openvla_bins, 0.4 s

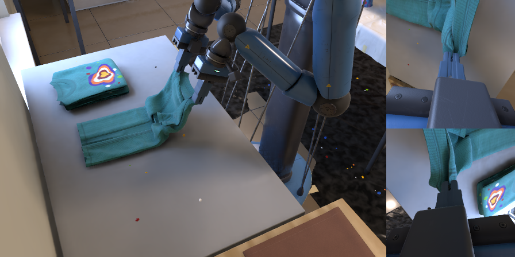R -44 -194 1162, -38 77 52, -85 -7 -52, 3. L 14 -87 1056, -38 77 51, 85 7 52, 2. Base. Camera 832, 0 -71 -71

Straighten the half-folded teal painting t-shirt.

157 139 153 139 144 113 0 156 137 155 138 144 112 2 128 128 128
